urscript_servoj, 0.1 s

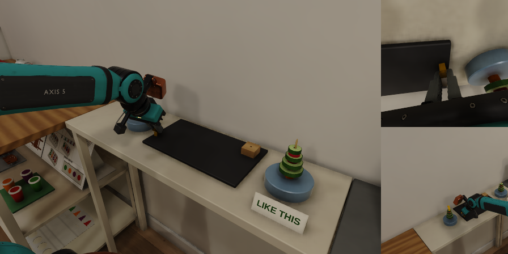R joints 3 -28 135 3 40 -6, 478 -10 34, 54 1 -84, -2 100 0, 11. Camera -76 -454 429, 76 43 -49, 48 -87 -3
servoj([0.0456, -0.4960, 2.3566, 0.0597, 0.7057, -0.1004])
rq_move(229)

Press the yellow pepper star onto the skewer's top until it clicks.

servoj([0.0483, -0.4961, 2.3561, 0.0621, 0.7067, -0.1046])
rq_move(255)
